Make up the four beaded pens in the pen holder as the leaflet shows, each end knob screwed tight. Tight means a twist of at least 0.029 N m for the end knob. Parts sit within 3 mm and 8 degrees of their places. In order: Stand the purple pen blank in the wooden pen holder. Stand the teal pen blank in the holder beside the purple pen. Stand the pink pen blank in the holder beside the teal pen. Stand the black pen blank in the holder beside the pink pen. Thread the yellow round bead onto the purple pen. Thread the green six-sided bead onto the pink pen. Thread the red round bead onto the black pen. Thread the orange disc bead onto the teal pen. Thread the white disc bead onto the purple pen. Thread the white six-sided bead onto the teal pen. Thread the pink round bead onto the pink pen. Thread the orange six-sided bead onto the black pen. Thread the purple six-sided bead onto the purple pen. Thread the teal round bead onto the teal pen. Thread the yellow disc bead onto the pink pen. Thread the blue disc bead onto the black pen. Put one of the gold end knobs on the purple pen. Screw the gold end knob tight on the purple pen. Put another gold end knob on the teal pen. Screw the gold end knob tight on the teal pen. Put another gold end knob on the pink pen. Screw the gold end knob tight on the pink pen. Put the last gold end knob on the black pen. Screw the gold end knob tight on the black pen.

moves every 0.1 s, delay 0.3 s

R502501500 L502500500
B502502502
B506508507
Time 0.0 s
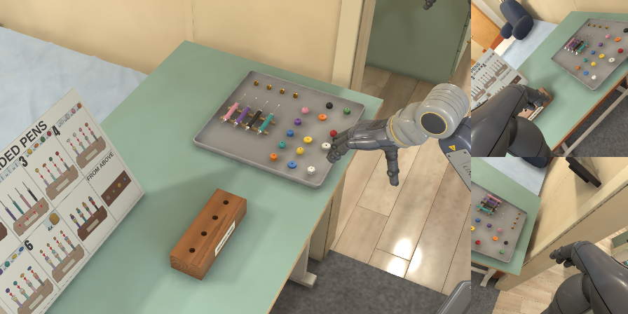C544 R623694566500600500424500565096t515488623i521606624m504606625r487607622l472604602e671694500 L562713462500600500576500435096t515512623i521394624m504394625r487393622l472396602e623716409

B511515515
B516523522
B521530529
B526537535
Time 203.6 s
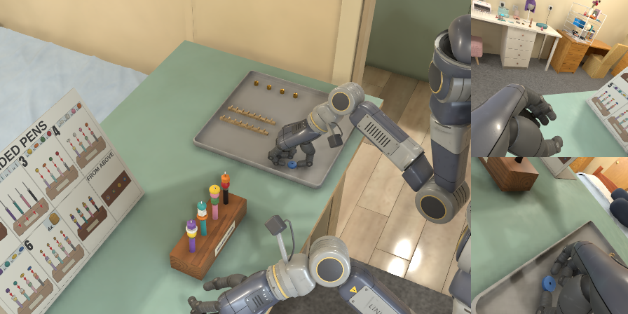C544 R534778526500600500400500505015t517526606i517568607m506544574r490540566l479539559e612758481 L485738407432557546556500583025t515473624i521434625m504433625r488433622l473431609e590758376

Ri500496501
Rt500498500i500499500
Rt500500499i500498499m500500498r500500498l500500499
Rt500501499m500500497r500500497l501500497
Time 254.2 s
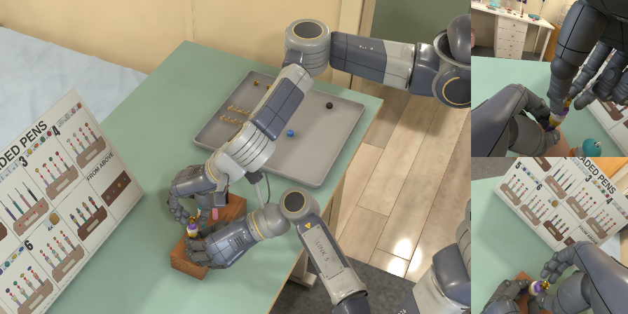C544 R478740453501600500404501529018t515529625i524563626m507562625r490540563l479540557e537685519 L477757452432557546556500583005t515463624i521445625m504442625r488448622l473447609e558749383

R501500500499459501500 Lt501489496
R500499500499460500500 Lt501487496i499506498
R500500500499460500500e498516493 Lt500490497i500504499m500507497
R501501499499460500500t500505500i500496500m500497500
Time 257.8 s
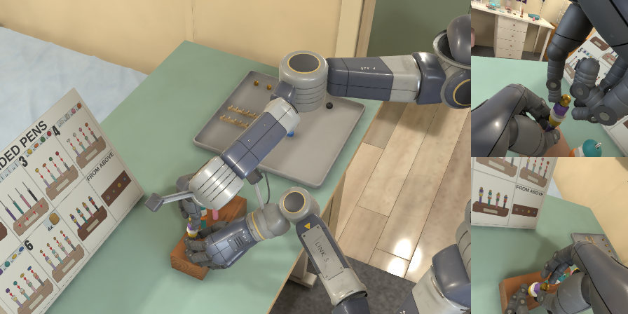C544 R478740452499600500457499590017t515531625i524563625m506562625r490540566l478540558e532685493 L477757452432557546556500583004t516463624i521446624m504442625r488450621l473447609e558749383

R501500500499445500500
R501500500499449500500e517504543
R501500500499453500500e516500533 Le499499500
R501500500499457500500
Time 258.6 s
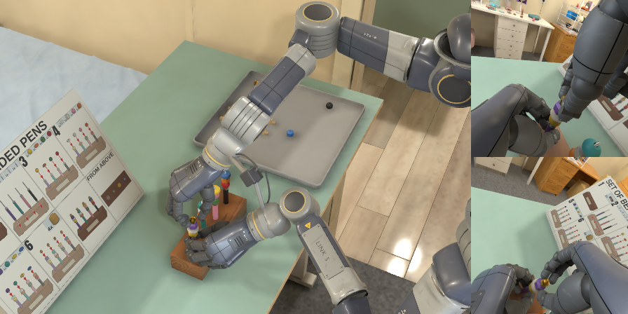C544 R479740453500600501408501460016t515531625i523562625m506562625r490540566l479540559e543684531 L477757452432557546556500583004t515463624i521446624m503442625r488449621l473447609e558749383

R500500500499461500500t500505500i500501500m500496500
R501500500500457501500m500495500e488511475
R501501499500454501500t500505500m500495500
R501501499500480500500t500505500m500495500
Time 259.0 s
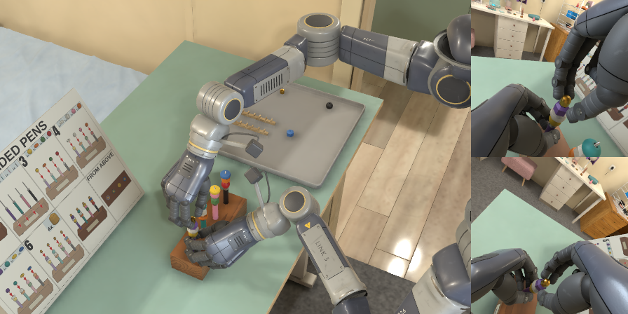C544 R478740453501600500439500421016t515531625i523562625m506562625r490540566l479540559e544692532 L477757452432557546556500583004t515463624i521446624m503442625r488449621l473447609e558749383

R502501499500519500500t500505500m500501500e506495515
R502500502501541501500t500501499m500499500 Lt500487495i499504499m501508497
R503500502500543501500t500504498i500498499m500498498r500500498l500500499 Lt499490496i499503499m501507497
R502500500499540501500t500502498m500496498r500500497l500500497 Lt499488496i499504499m501508497
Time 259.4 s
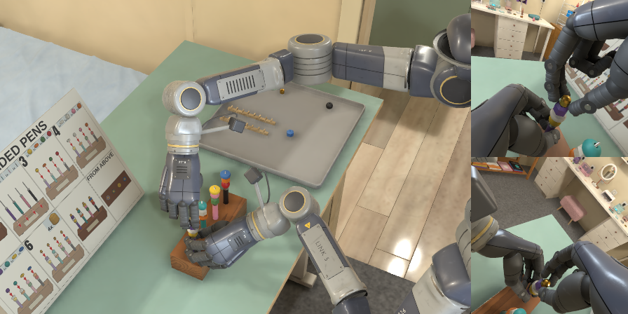C544 R478740453501600499493499400009t515536625i523563625m506557625r490540566l479540559e540695522 L477757452432557546556500583004t515463624i521446624m504442625r488450620l473447609e558749383

R501501499500538500500t500504499i500498500m500497499 Lt500486495i500505498r500501500
R501500498500537500500i500498500r500500497 Lt500484494i500507497m501509496
R502500498500537500500l500500498
R502500499500539500500t501503499r500501498 Li499506498
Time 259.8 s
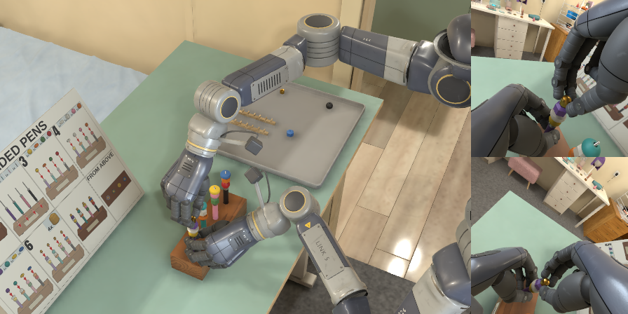C544 R478740453500600500437500422005t515539624i523562625m506556624r490540565l479540558e544690533 L477756452432557545556500583005t515463624i520445625m504442625r488449621l473447609e558749383

R501500500500542500500t502503499r500501498 Lr500501499
R501500499500545501500
R501501499500550500500e483493459
R500501499500554500500 Lr500499501
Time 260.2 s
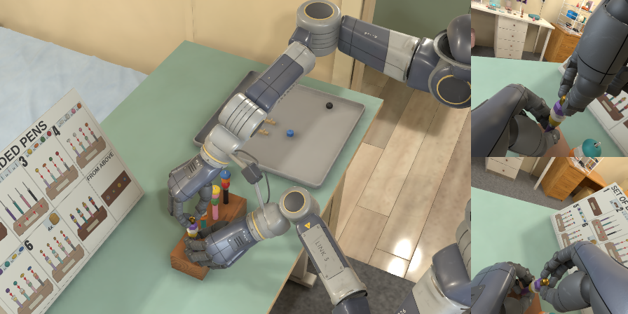C544 R478740453500600500405500467004t514539624i524562625m506555625r490540562l479540556e543682530 L477757452432557546556500583004t515463624i521446624m505442625r488450621l473447609e558749383

R500500499501556500500e485500444
R501500500501556499500t501502500
R502500500500555499500t501501500i500499500
R503501500500549500500t500500499i500502500m500501500
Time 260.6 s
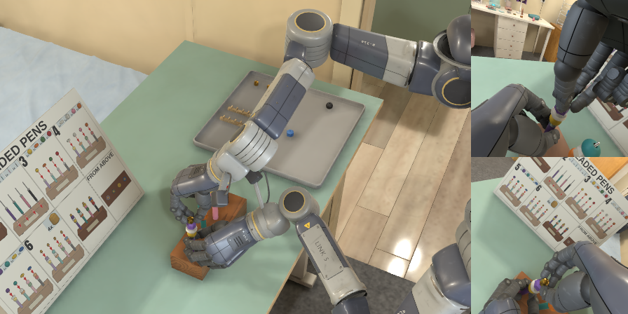C544 R478740453499600499408500539004t514539624i524562625m506555624r490541561l479540555e536680514 L477757452432557546556500583004t515462623i520445625m505441625r488451620l473447609e558749383

R503502501501514499500t501499499i500504500m500503500e500501483
R502502501501473499500t501498499i500505500m500504500
R501501503500451500500i500502500e503490548 Lt500485495i500508497r500499500
R502501503499446500500t502499501i500499501m500499501r500499505l500499505
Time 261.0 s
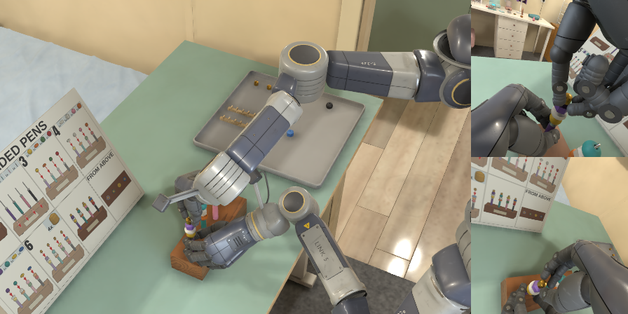C544 R478739452499600500463500593006t513537624i524561625m506555624r490541561l479540555e532684492 L477756452432557546556500583004t515462623i520444625m505441625r488451620l473447609e558749383

R502500502500445499500t502499501i500497501m500497501e512492554 Lt500487496i500507498
R502500500500447500500i500496500m500496500 Lt501485494i499507497
R502500499500478500500i500494500m500495500 Lt501486495i499506498r500499501
R501500499499517500500i500494500m500495500e495500485 Lt500490497i500504499m500508497
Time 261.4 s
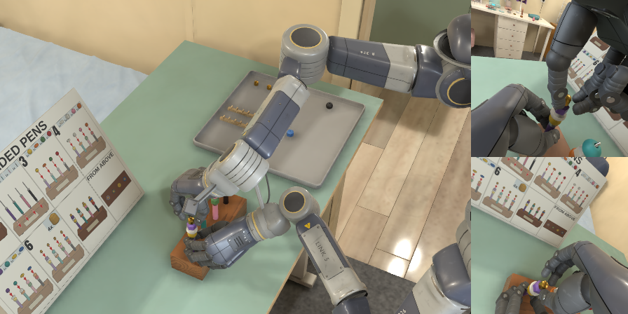C544 R478740453499600500418499557013t513534624i524565625m506558625r490541562l478539556e534681508 L477757452432557546556500583004t515462624i521445625m505441625r488450620l473447609e558749383

R500501497499539500500i500495500 Lt500490496i500504498
R501501498500544500500i500494500e489502456 Li500504498
R501501499500545500500t500502500i500498500 Lt500490496
R502501500500543500500t501507498i499498499m500498499r500500499l501501498 Lt500490497
